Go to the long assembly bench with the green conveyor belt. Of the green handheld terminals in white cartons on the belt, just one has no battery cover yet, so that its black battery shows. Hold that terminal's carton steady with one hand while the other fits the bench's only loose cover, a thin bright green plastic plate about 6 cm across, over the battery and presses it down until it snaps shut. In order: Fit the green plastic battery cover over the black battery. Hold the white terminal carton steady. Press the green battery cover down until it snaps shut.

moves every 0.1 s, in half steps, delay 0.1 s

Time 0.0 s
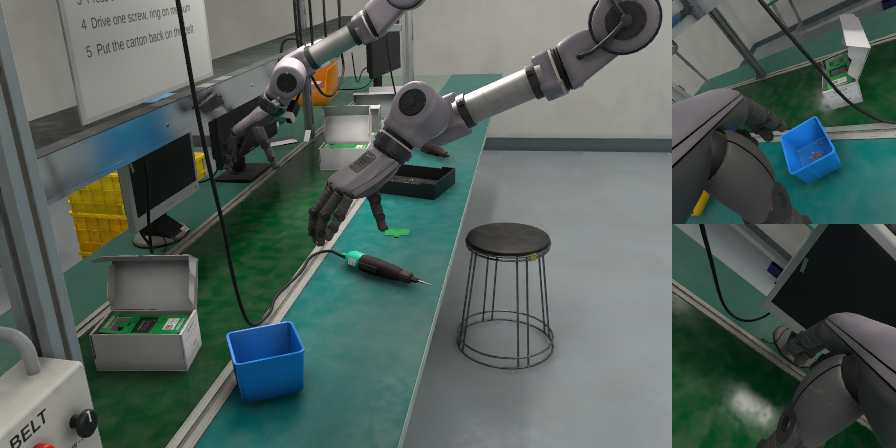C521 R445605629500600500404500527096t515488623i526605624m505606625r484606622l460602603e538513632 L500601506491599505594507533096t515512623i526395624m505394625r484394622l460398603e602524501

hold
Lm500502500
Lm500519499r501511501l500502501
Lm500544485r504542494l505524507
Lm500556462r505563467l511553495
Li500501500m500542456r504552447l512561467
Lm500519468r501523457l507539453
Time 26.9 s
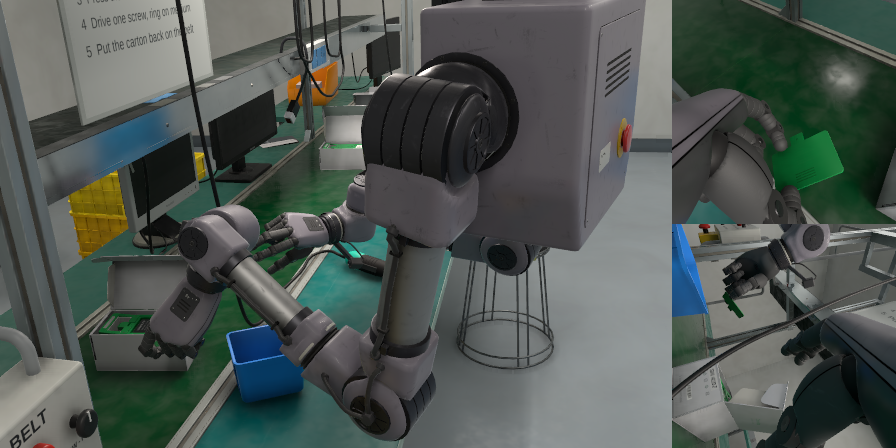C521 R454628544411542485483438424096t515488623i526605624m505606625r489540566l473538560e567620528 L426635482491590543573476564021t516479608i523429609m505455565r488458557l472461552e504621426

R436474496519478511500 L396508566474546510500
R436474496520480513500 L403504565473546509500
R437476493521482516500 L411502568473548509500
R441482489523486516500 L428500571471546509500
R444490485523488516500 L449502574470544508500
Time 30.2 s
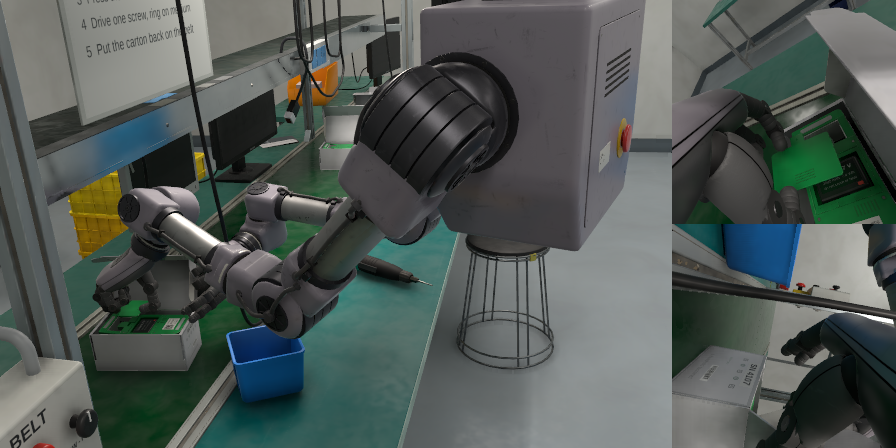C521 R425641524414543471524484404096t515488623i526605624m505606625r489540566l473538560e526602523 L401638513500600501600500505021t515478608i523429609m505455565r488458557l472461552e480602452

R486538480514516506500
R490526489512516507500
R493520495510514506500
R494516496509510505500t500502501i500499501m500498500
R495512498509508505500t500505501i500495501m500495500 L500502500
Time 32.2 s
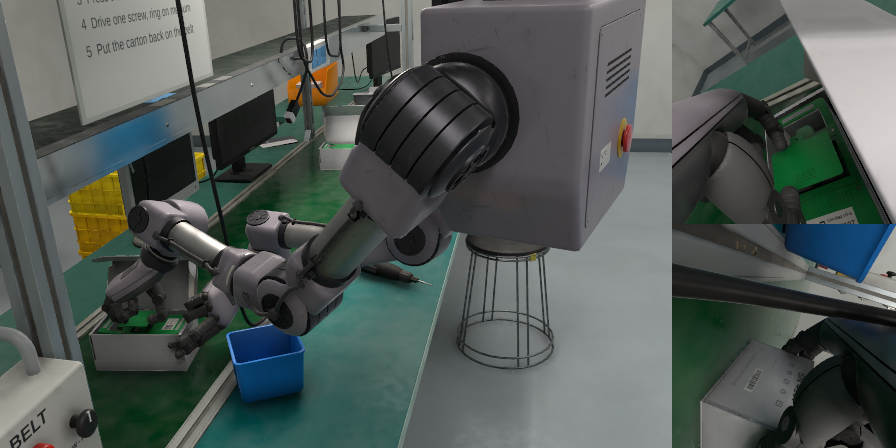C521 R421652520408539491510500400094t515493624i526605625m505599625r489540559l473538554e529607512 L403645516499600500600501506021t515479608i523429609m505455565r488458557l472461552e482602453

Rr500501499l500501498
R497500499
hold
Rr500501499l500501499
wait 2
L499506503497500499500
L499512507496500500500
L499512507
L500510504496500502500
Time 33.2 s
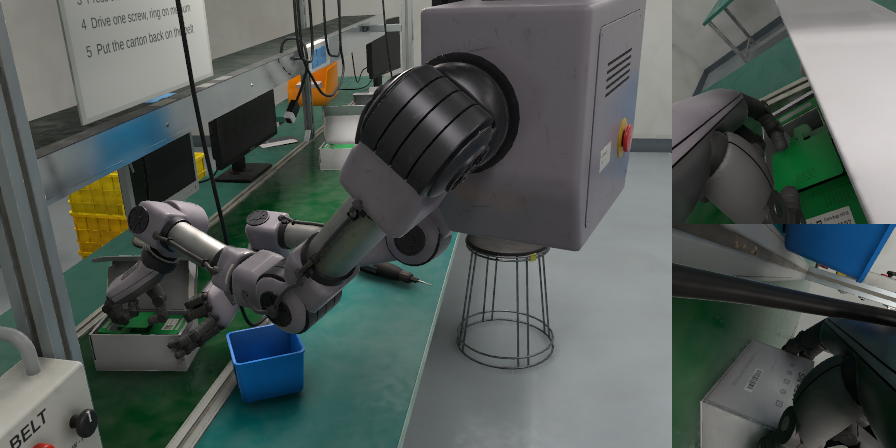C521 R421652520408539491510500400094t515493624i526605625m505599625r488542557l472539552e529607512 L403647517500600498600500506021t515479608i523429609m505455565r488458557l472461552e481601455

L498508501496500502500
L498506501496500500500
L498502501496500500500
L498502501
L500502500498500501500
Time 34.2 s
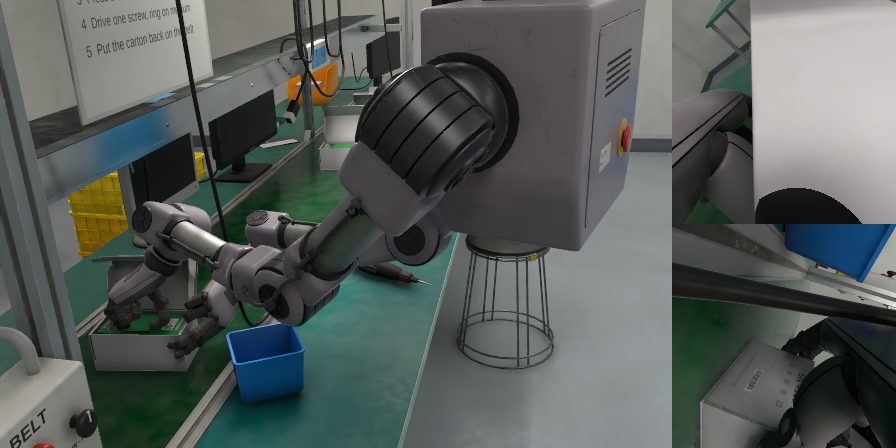C521 R421652519408539491510500400094t515493624i526605625m505598625r488542557l472539552e529607512 L403648517499600495600501506021t515479608i523430609m505455565r488458557l472461552e481599456

hold
L500502500t501496499i500503499
Lt500499500i500501500
Lt499500500i500499500
Lt500501500
Lt500502500
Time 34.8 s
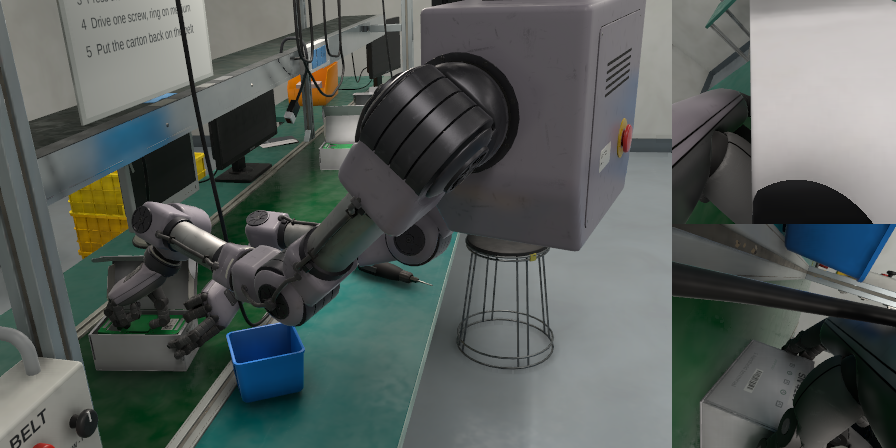C521 R421652519408539491510500400094t515493624i526605625m505598625r488542557l472539552e529607512 L403648517499600495600501506021t515479608i523429609m505455565r488458557l472461552e481599456

L497500499i500498500
L496500500502500499500
L494500501
Lt500501500
L501500502
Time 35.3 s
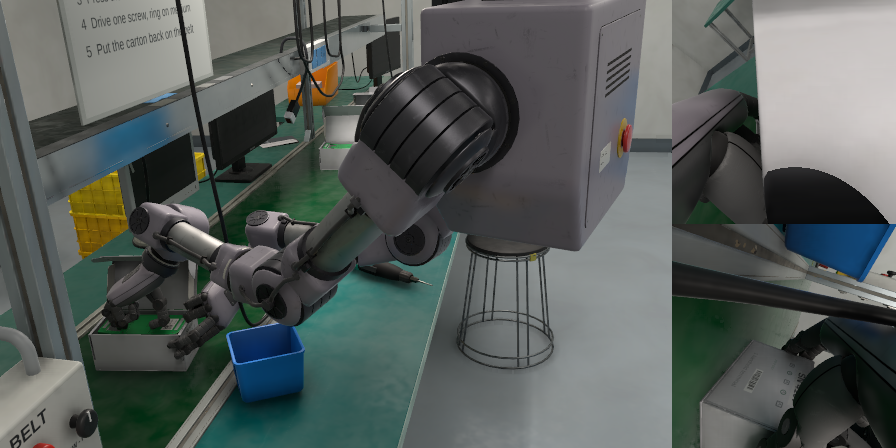C521 R421652519408539491510500400094t515493624i526605625m505598625r488542557l472539552e529607512 L402648517499600496600501506024t515481608i523427609m505455565r488458557l472461552e480599456

L506500499
L509500500
L506500499
L504500500
Lt500499500
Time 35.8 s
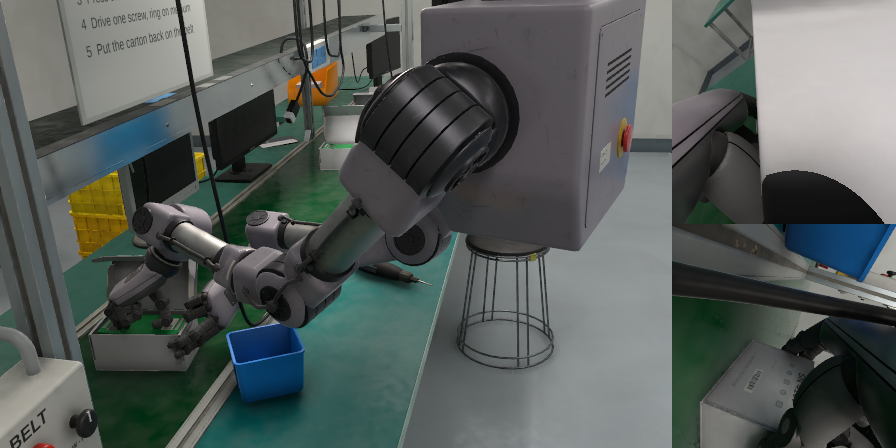C521 R421652519408539491510500400094t515493624i526605625m505598625r488542557l472539552e529607512 L403648517499600496600501506025t515481608i523427609m505455565r488458557l472461552e482600455

L498500501
L494498501t500500501
L494496501
L496494502503500501500t500501500i500499500m500501502r500501502l500501502
L499492503504500500500i500499501m500501505r500501505l500501504
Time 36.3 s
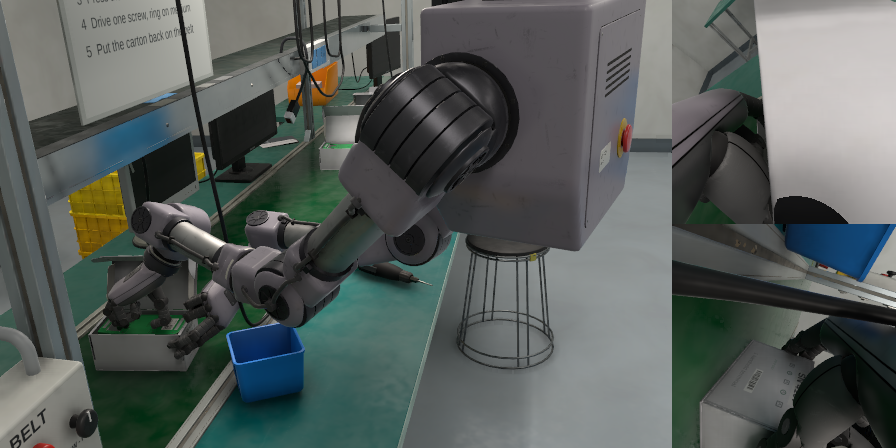C521 R421652519408539491510500400094t515493624i526605625m505598625r488542557l472539552e529607512 L403648517499600496600501506025t515481609i523427609m505456565r488458558l472461552e481600456

L499492503504500500500m500501507r500501506l500501505
Lm500500506r500501505l500501505
Lm500500505r500501504
L500498500
Ll500500501
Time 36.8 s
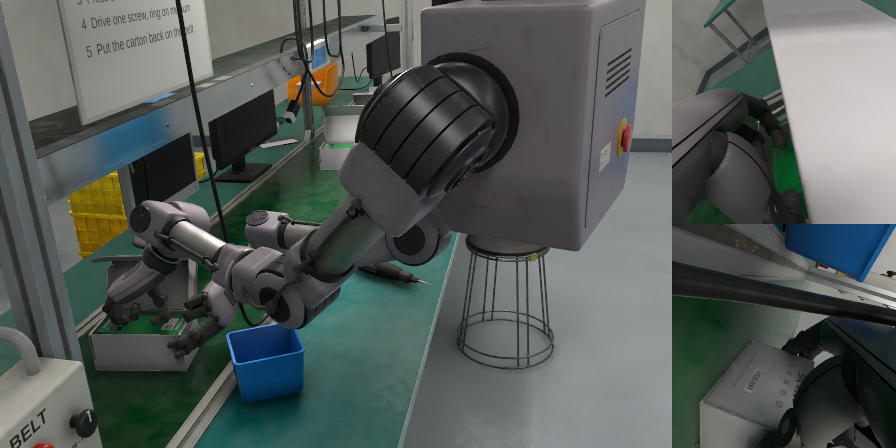C521 R421652519408539491510500400094t515493624i526605625m505598625r488542557l472539552e529607512 L403647517499600498600501506025t515482608i523426610m505457574r489460565l473462559e481600455

L501500502t500497500i500502500
L501502506502500499500t500494500i499505500
L501502511t500491500i499508500
L500500513504500498500t500491500i499505500
L502502513i499505500
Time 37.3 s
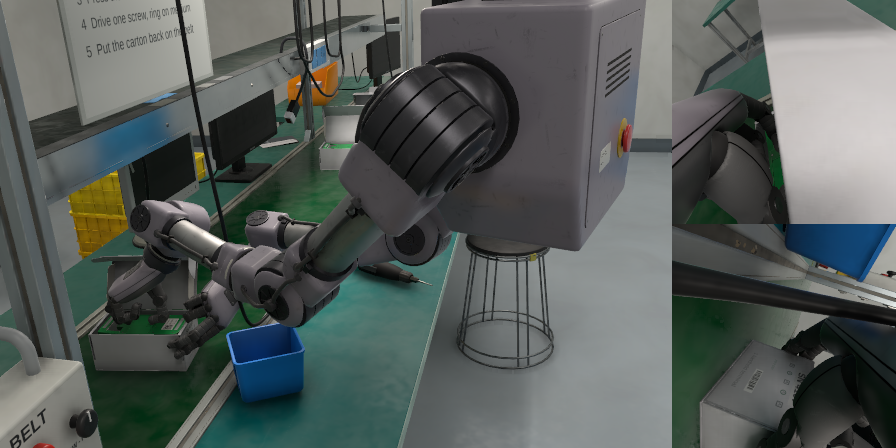C521 R421652519408539491510500400094t515493624i526605625m505598625r488542557l472539552e529607512 L403647519500600499600500506013t515473608i523433610m505457574r489460566l473462559e481599456

L502506508t500501500i500504500
L499510503t500502500
L500512500t500501500
L499512498t500501500
L500514500t501498499i500503499m500500499r500500499l500500499
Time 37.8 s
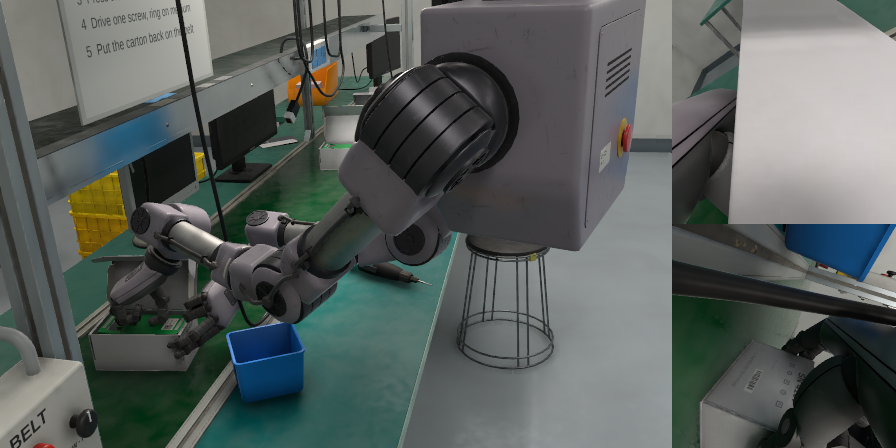C521 R420652519408539491510500400094t515493624i526605625m505598625r488542557l472539552e529607512 L403649520500600500600500506011t515473608i522438609m505457574r489460566l473462559e480599456

L502516499t501496499i500504498m500500497r500500497l500500497
Li500503499
L504512498m500500497r500500497
L504504498i500500501m500500497r500500497l500500498
L503494496m500500497l500500498
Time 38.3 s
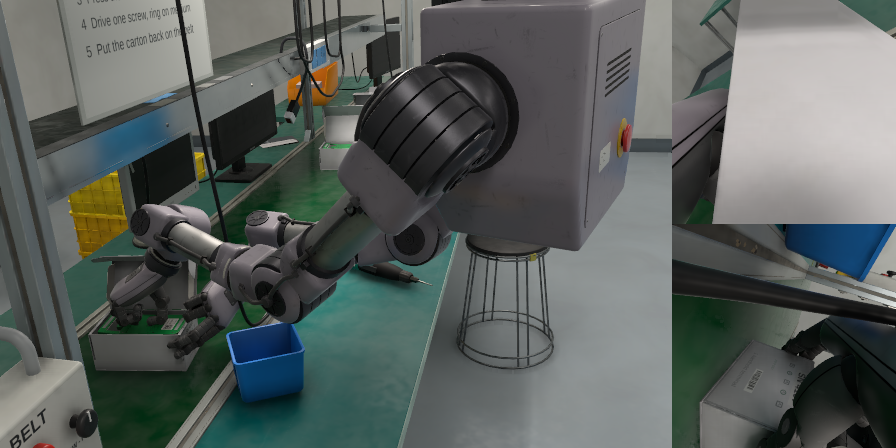C521 R420652519408539491510500400094t515493624i526605625m505598625r488542557l472539552e529607512 L403649520500600500600500506006t516470606i522441607m505457570r489460562l473462556e480599456

L501482493t500503502i501495502m500500499r500500499l500500499
L498472487t500509502i501487503m500500503r500500503l500500502
L496468478t499514503i501482503m500500506r500500505l500500504
L498472472t500511502r500500505l500500504
L499482480t500508501
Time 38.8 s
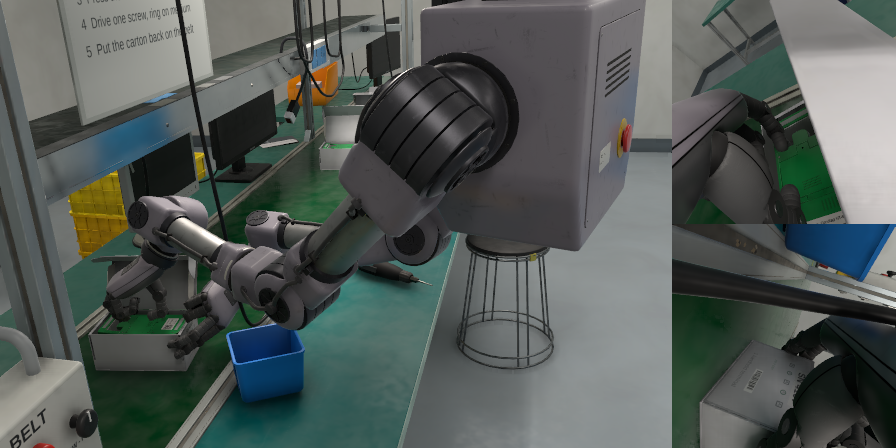C521 R420652519408539491510500400094t515493624i526605625m505598625r488542557l472539552e529607512 L403643516500600500600500506026t515482610i524424611m505457574r489460565l473462558e481601454

Lt500504500
L499500498
hold
hold
hold
Rt500503501i500498501m500498501 L499498498t500503504i500496504
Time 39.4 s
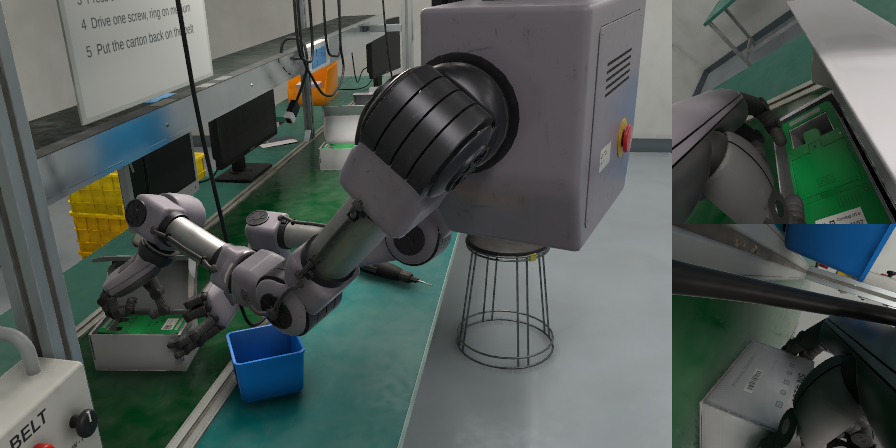C521 R421652519408539491510500400094t515493624i526605625m505598625r488542557l472539552e529607512 L403642515500600500600500506031t516485610i524422611m505457574r489460566l473462559e482602453

Rt500499500i500499500m500499500 L497494495t499507510i500495508
Ri500501500m500501500 L497490488t500510513i501490513
L496486482t500511510i501490510
Rt500501501i500501500m500501500 L493482477t500511505i501490505
Rt500501500i500501499m500502500 L494478474i501494501
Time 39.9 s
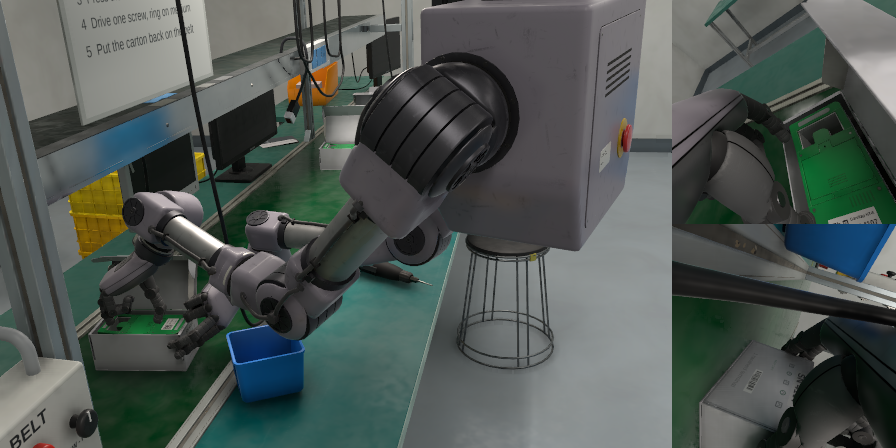C521 R421652519408539491510500400096t515490624i526606624m505600625r488542557l472539552e529607512 L402640512500600500600500506050t515498623i525409625m505457574r489460566l473462559e482602452

R500496500499498498500t500497499i500501500m500505500 L493478472
R502492499496496497500m500505500 L493480468
R504488500494494496500 L492482466
R507486501493492495500m500501500 L493482468
R509484505490488494500i500499500m500501500r500499504l500499504 L493488472
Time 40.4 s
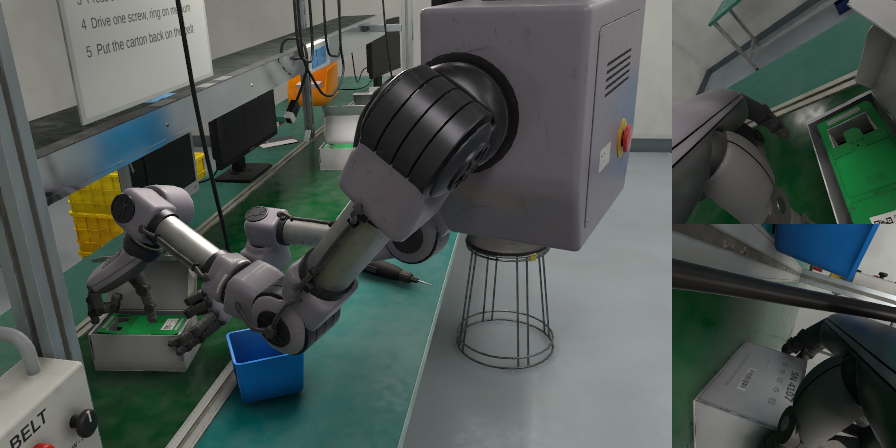C521 R421649519410541486513496401096t515487623i526607624m505606625r488542557l472539552e528606514 L400634504500600500600500506057t515503624i525405625m505457574r489460566l473462559e480605446

R509480509488486494500t500501500r500499505 L494492474
R511468519488484493500i500499500r500499506l500499505 L493496477
R515458526486484494500r500499505l500499504 L494498478
R515452531485488496500r500499504 L498500486
R514452533487494500500l500500502 L498500492
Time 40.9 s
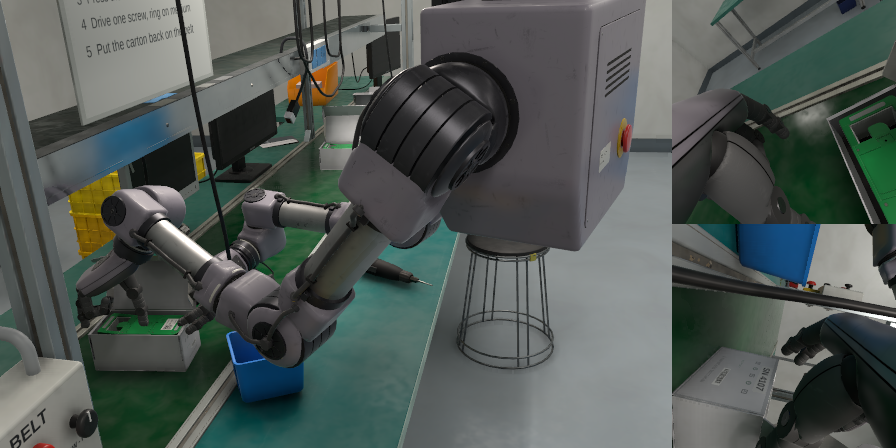C521 R425641524415543471525484404096t515488623i526606624m505606625r489540565l473538558e525602523 L399633498500600500600500506057t515503624i525405625m505457574r489460566l473462559e479607442

R517446540484502503500l500500501 L500500496
R518440547478510506500l500500501
R520442550476518510500 L500500500
R521450548478522510500
R527466542486516509500
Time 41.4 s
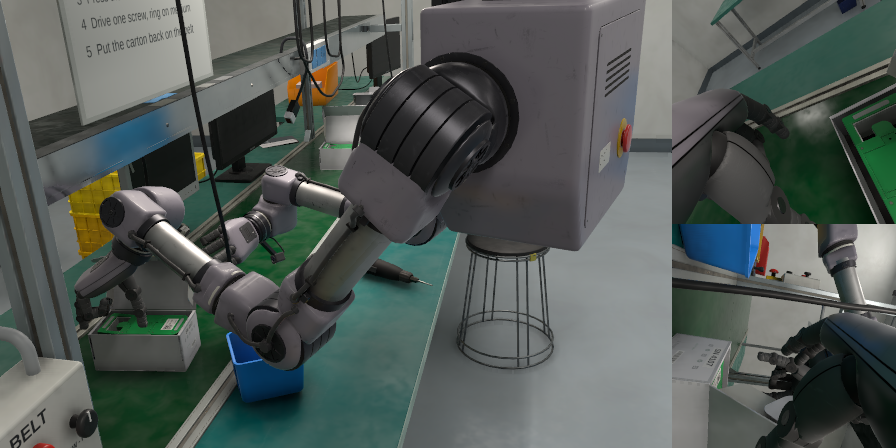C521 R429626535410534473517469406096t515488623i526606624m505606625r489540566l473538559e534606529 L399633498500600500600500506057t515503624i525405625m505457574r489460566l473462559e479607442

R531482536
R529494528
R523498520
R513500509
hold
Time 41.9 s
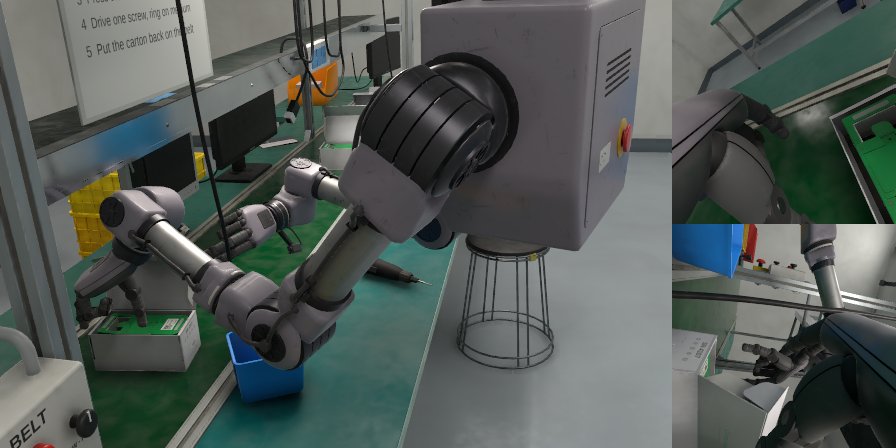C521 R436624542408531475514467407096t515488623i526606624m505606625r489540566l473538559e541609533 L399633497500600500600500506057t515503624i525405625m505457574r489460566l473462559e479607442

hold
R500500500
hold
hold
hold
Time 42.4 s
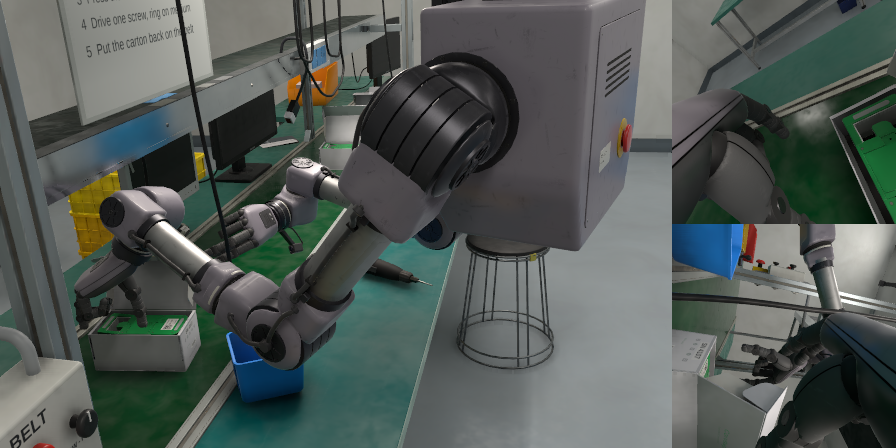C521 R436624542408531475515467407096t515488623i526606624m505606625r489540566l473538559e541609533 L399633497500600500600500506057t515503624i525405625m505457574r489460566l473462559e479607442

hold
hold
hold
hold
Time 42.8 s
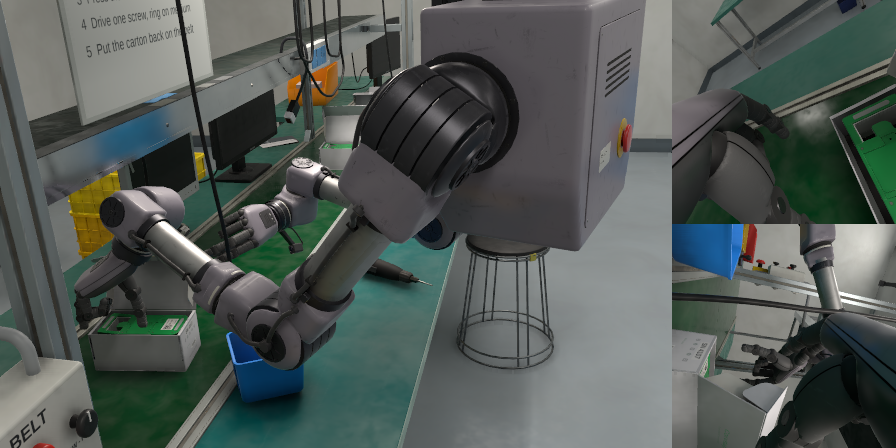C521 R436624542408531475515467407096t515488623i526606624m505606625r489540566l473538559e541609533 L399633497500600500600500506057t515503624i525405625m505457574r489460566l473462559e479607442

hold
hold
hold
hold
hold
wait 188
done
